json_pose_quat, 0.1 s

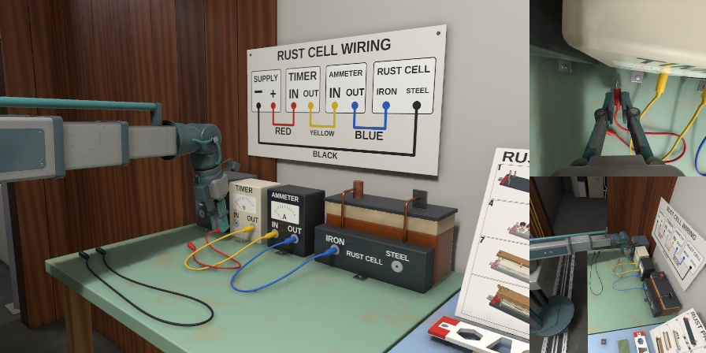R 780 114 847, 27 5 -96, 18 -98 0, 11. Camera 103 -687 1141, 71 68 -16, 69 -72 0
{"arm": {"position": [0.780, 0.114, 0.847], "rotation": [0.014, -0.986, -0.091, -0.140], "gripper": 0.011}}

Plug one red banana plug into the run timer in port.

{"arm": {"position": [0.789, 0.112, 0.852], "rotation": [-0.002, -0.990, -0.005, -0.144], "gripper": 0.000}}
